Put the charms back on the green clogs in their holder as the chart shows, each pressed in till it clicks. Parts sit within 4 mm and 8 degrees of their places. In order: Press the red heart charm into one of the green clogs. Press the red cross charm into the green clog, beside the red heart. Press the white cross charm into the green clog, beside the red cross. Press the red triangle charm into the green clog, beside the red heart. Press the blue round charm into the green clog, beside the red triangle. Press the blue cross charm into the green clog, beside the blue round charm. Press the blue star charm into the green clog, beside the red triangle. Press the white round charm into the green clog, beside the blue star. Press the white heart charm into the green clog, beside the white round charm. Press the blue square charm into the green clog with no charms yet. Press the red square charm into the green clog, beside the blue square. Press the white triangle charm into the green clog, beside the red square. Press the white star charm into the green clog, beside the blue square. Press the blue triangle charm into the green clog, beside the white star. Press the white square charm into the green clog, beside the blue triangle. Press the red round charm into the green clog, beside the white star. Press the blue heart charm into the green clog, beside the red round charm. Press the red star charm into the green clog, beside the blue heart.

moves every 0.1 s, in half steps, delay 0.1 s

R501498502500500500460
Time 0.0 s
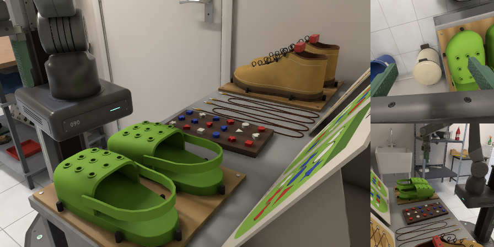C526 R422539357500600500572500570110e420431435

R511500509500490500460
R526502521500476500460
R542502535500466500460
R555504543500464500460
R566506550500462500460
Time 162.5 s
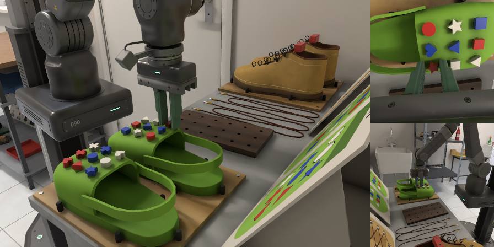C526 R488569388501600500421501561022e453439436

R497474502
R491452508
R483434514500500500537
R468420524
R458418530
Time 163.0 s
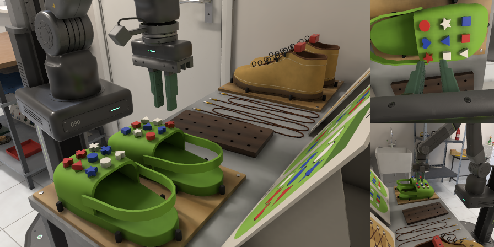C526 R484556390501600500421501561022e443433444

R464428529
R476446518
R489472509
R497492502
R500500500
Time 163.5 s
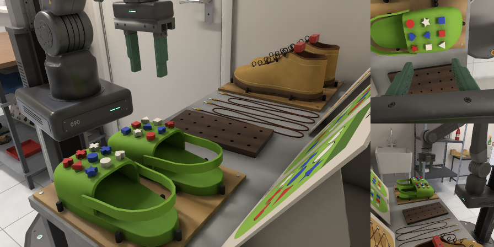C526 R479544395501600500421501561059e433429452

hold
hold
hold
hold
hold
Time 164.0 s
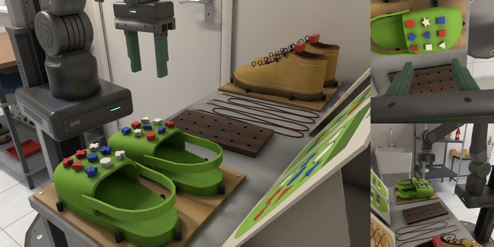C526 R479544395501600500421501561059e433429452

R501500502
hold
hold
R498500501
hold
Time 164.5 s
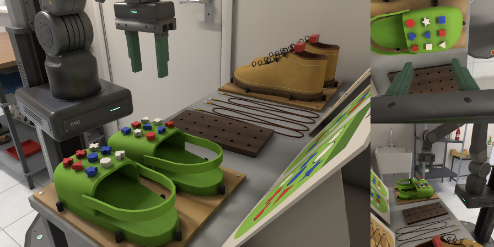C526 R479544395501600500421501561059e433429452

hold
hold
hold
hold
hold
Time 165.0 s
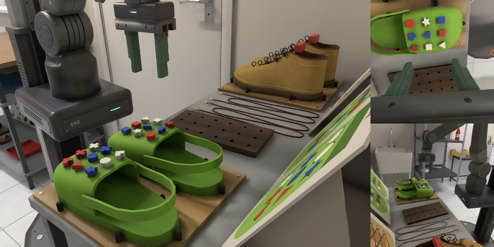C526 R479544395501600500421501561059e433429452

hold
hold
hold
hold
hold
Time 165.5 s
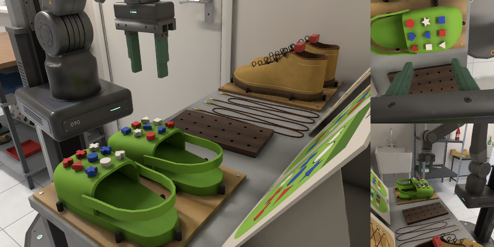C526 R479544395501600500421501561059e433429452

hold
hold
hold
hold
hold
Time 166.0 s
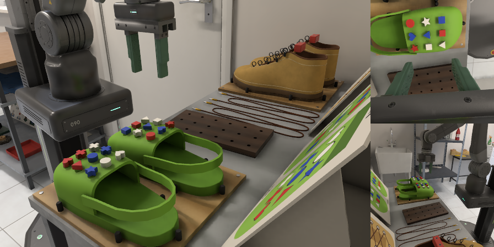C526 R479544395501600500421501561059e433429452

done
